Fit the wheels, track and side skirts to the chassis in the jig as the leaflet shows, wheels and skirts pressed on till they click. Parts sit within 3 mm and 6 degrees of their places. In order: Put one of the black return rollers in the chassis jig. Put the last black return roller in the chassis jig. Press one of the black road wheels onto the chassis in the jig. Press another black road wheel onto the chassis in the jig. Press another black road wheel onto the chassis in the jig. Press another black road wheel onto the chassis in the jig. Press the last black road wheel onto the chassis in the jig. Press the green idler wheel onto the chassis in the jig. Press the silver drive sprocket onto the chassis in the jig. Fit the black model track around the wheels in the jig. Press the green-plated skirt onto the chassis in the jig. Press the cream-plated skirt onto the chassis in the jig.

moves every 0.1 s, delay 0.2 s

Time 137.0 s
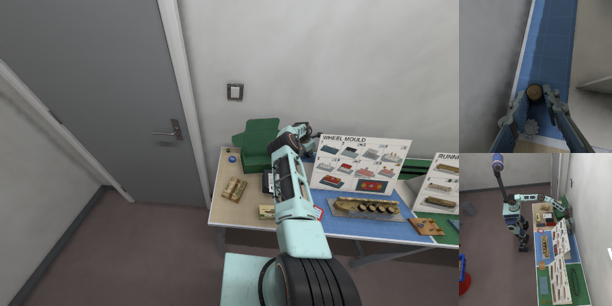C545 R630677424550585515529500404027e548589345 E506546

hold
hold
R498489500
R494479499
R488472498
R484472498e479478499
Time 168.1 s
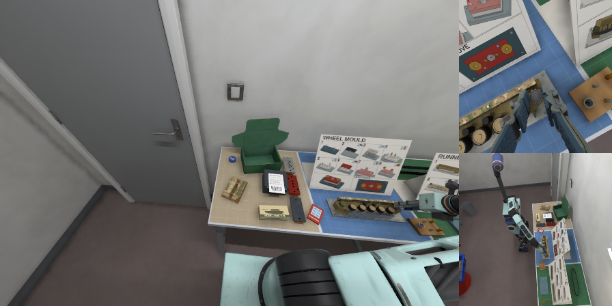C545 R698663329515590540594500466024e622557263 E506546

hold
hold
hold
R500499500501500500510
R500500500500500500507
hold
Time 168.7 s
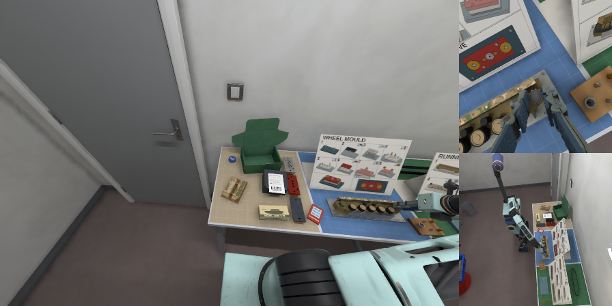C545 R698663329515591539594500466024e622557264 E506546

R500500501
R500498500
R500495500e500499496
R500494501
R501495501
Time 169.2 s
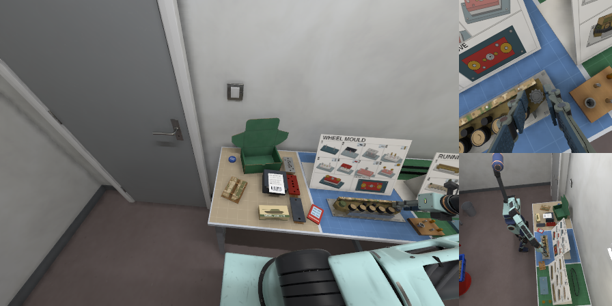C545 R698663329515591539594500466031e622557264 E506546

R501497503501500500479
R501499503
R501501502
R500503501
R500505500
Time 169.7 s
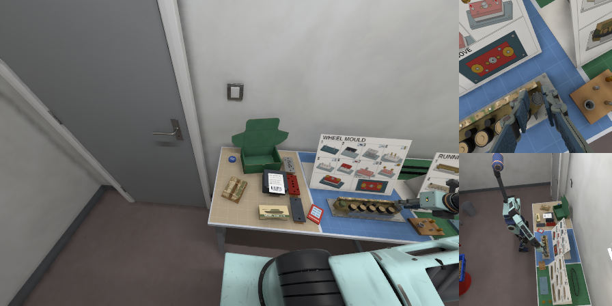C545 R699661331515590540594500466018e622557263 E506546

R500506500
R500507500
R499510500
R499514500
R499517500
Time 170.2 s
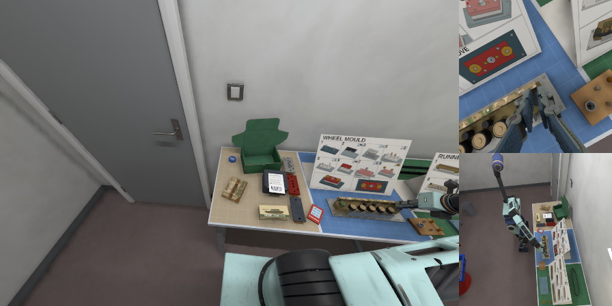C545 R699662331515590540594500465010e623558264 E506546

R499517500
hold
R499512501
R500503501
R500498501
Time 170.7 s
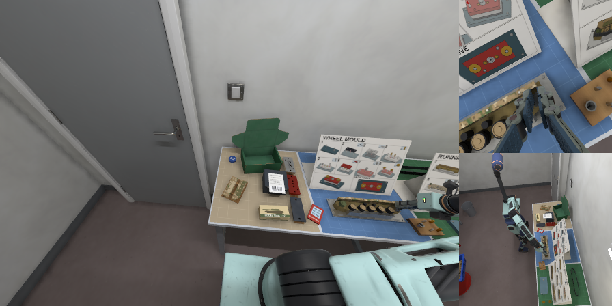C545 R700663331515590541594500465010e623559264 E506546

R499497501
R499498500
hold
hold
hold
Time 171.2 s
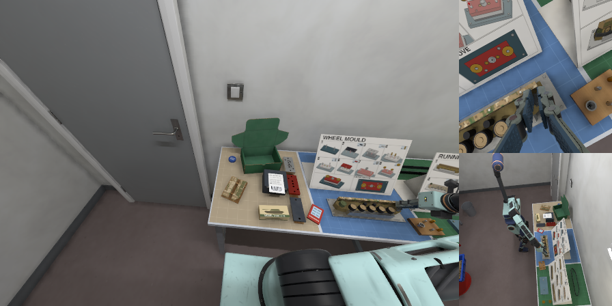C545 R699662331515590540594500466010e622558264 E506546

R500488500
R498475500499500500540
R489465500499501500540
R479462500498503501540
R470457500497505502540
R462456502497505502536
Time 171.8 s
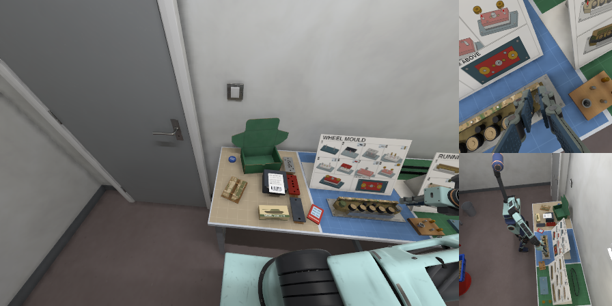C545 R696653331515591539594500465018e619550263 E506546

R456462507497505502500
R452470511498506502500
R449478516498507502500
R446483519498507502500
R445485520499506501500
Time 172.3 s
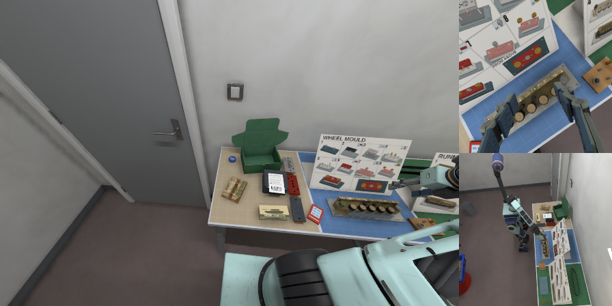C545 R675632333517593534589500455066e601525265 E506546

R447486520499505501500
R447486519498506502500
R447486520498506502500
R446486520499506501500
R446486520499506501500
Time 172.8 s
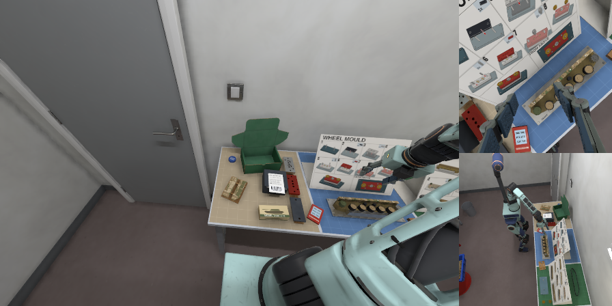C545 R645623344520593530583500444066e579510272 E506546

R446486520499506501500
R447486520499506501500
R446486520499506502500e477494499
R446486520499506502500e481496499
R447486520498506501500
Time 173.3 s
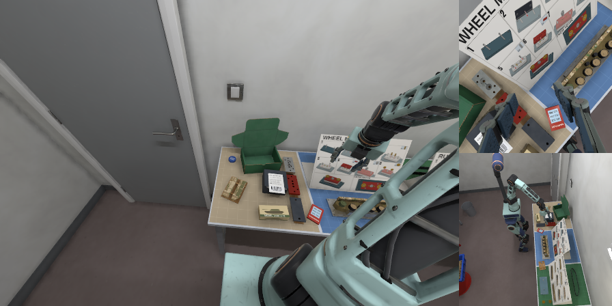C545 R615615355522594526576500435066e559503275 E506546

R445486521498506501500
R448487520499506501500
R452488518500505501500
R462490514500504501500
R474493510499503501500
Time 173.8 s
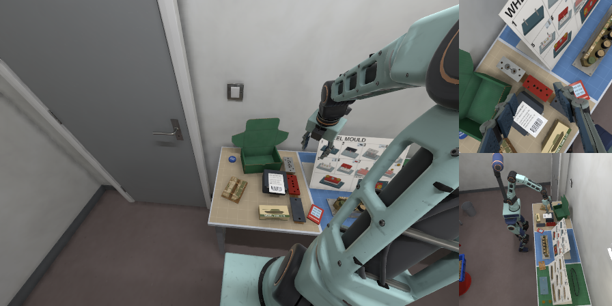C545 R586607366524595521568499426066e549501276 E506546

R487497505
hold
R500500500
hold
hold
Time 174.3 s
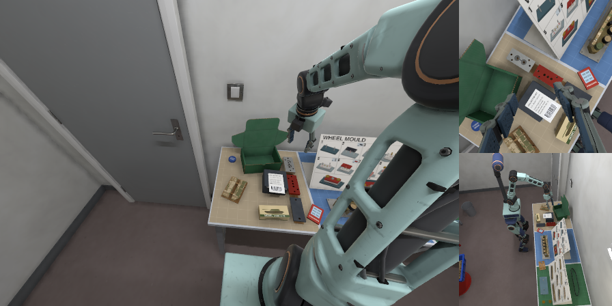C545 R573604370524595519564499423066e547502278 E506546

B500499500
B500497500
B500495500
B500494500
B500492500
B500490500
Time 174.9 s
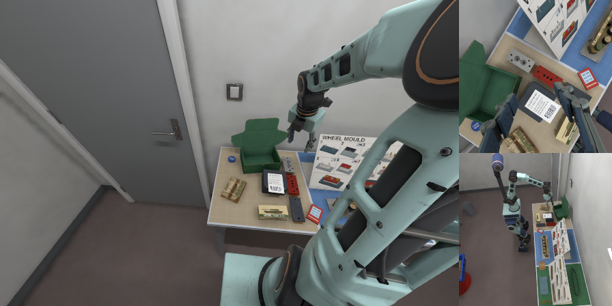C545 R573604370524595520564500423066e547502278 E506546

B500488500
B500487500
B499485500
B499483500
B500481500
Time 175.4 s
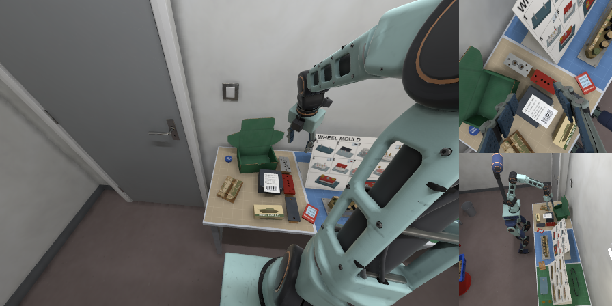C545 R573604370524595520564500423066e547502278 E506546

B500480500
B500478500
B500477500
B500476500
B499474500
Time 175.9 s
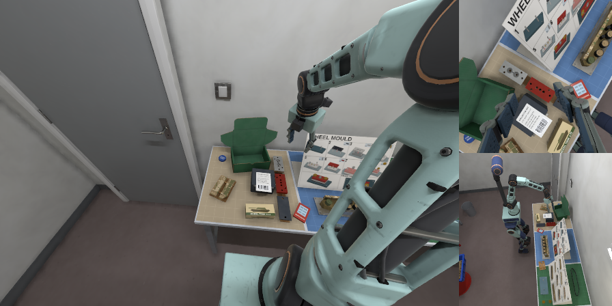C545 R573604370524595519564500423066e547502278 E506546

B499472500
B500471500
B500470500
B499469500
B499468500
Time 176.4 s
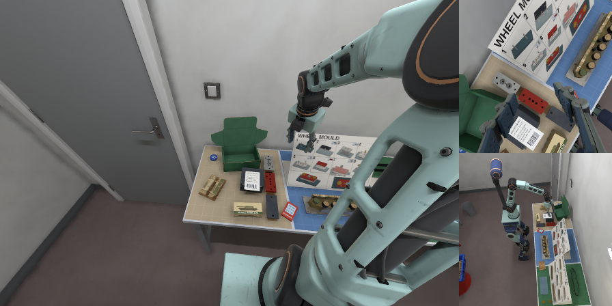C545 R573604370524595520564500423066e547502278 E506546

B500467500
B500466500
B500465500
B499464500
B499463500
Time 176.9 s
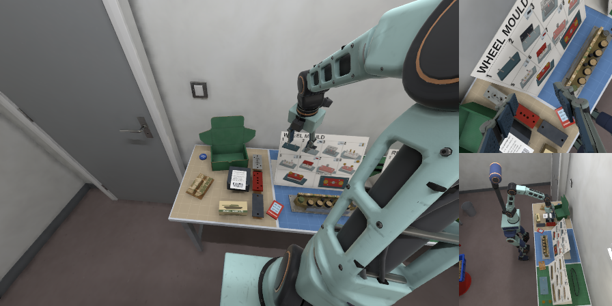C545 R573604370524595519564500423066e547502277 E506546

B499462500
B500461500
B500462500
B500461500
B499460500
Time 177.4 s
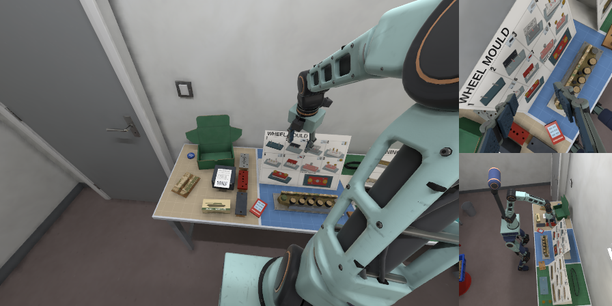C545 R573604370524595520564500423066e547502278 E506546

B499460500
B499460500
B500459500
B500460500
B499460500
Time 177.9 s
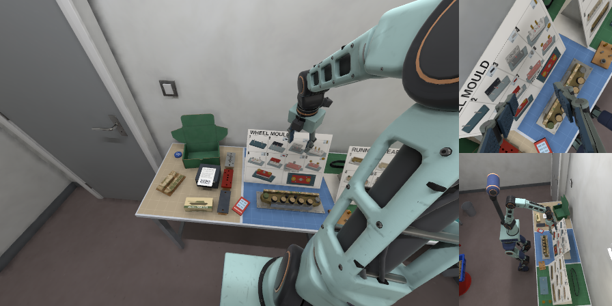C545 R573604370524595520564500423066e547502278 E506546

B499460500
B500460500
B500461500
B499461500
B499461500
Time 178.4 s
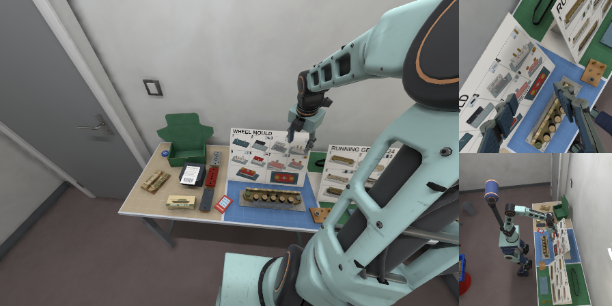C545 R573604370524595520564500423066e547502278 E506546

B499462500
B500463500
B500463500
B500463500
B499464500
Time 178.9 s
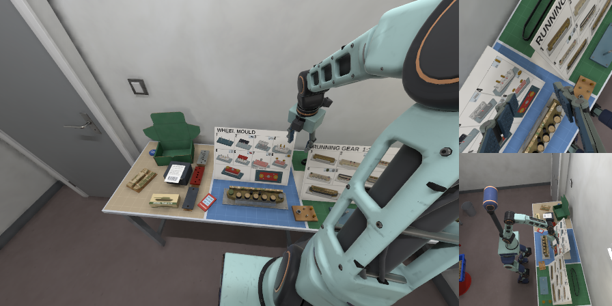C545 R573604370524595520564500423066e547502278 E506546

B499465500
B499467500
B500468500
B500469500
B500470500
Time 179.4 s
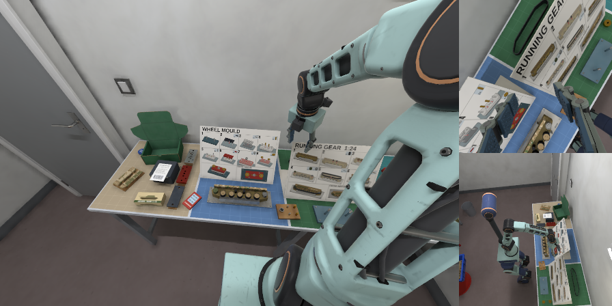C545 R573604370524595520564500423066e547502278 E506546

B500471500
B499472501
B499474500
B500475500
B500477500
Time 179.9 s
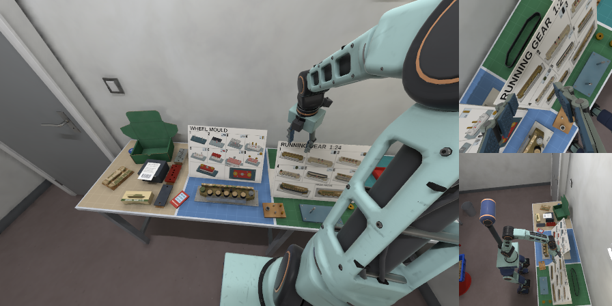C545 R573604370524595519564500423066e547502277 E506546

B500478500
B500480500
B500481500
B499483500
B499485500
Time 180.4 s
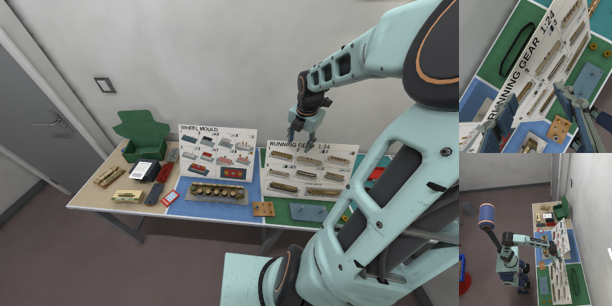C545 R573604370524595520564500423066e547502278 E506546

B500487500
B500488500
B500490500
B500492500
B500494500
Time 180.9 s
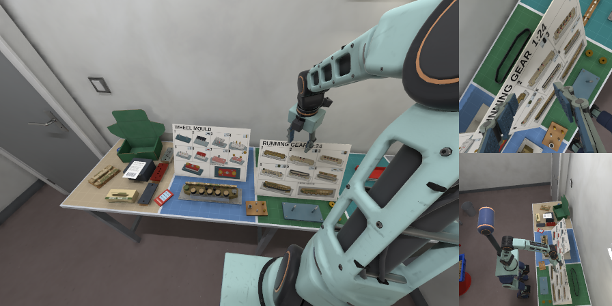C545 R573604370524595520564500423066e547502277 E506546

B500495500
hold
hold
hold
R502495509501504502500
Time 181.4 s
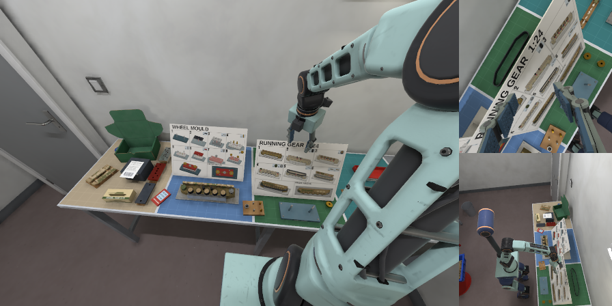C545 R573604370524595520564500423066e547502278 E506546

R505490520501509505500
R509491537502516509500
R512496552503523511500
R514500560501525512500
R513502558499524510500
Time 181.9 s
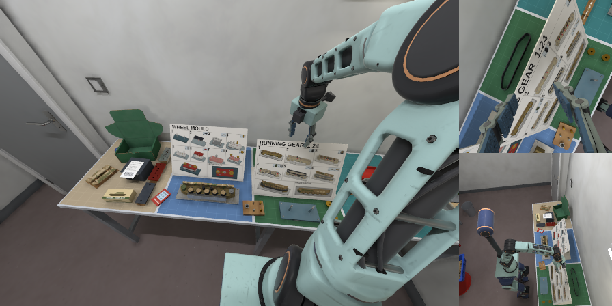C545 R575601379519596518553506415066e551504285 E506546

R511505548497519507500
R509507539495515506500
R508509534495513505500
R507520529496511504500
R505537522497509503500
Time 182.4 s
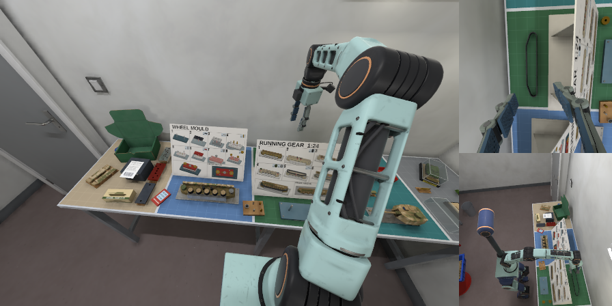C545 R582602407507599508514507401066e561526315 E506546

R503548513498507502500
R501552506499504501500
R500552501500502500500
R500552499500502500500e507510503
R500551499500502500500e508514504
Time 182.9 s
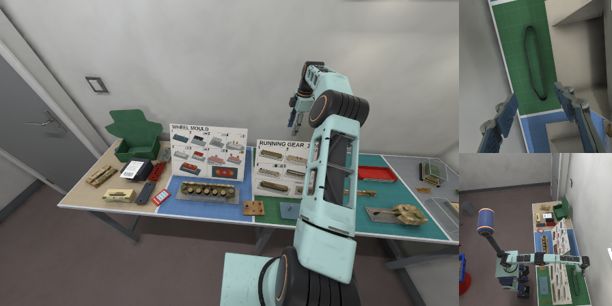C545 R584622417502600500497501400066e564548331 E506546

R501552500500502501500
R500551500500502501500
R500551499500502500500
R500545499500502500500
R500534500
